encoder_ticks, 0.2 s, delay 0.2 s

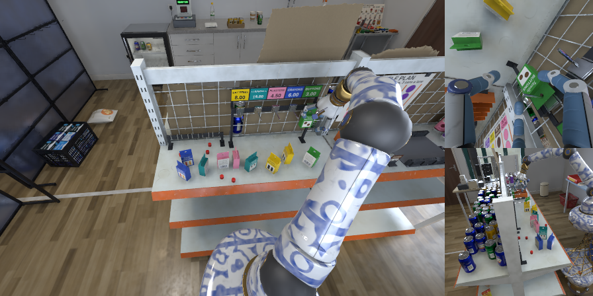R joints 43 35 9 71 10 56 -40, 590 -329 193, 40 0 -92, 92 -1 40, 73, tips 0 -44 146, 39 22 146, -39 22 147. Torso joints 558. Base. Camera 19 142 682, 68 -8 -73, -11 -99 0
2538,2445,2154,2852,2162,2689,1595,73,0,-44,146,39,22,146,-39,22,147,558,0,0,2048

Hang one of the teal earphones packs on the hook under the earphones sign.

2545,2433,2155,2859,2164,2698,1591,73,0,-45,146,39,22,146,-39,23,148,558,0,0,2048
